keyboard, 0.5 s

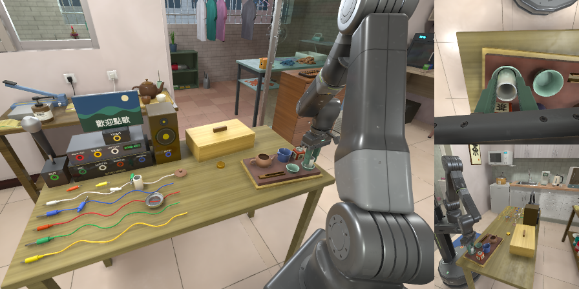R 388 504 680, 0 100 0, -90 0 -43, 29. Base. Camera 574, 1 54 84, 100 -1 0

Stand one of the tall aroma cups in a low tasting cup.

> f10 z14
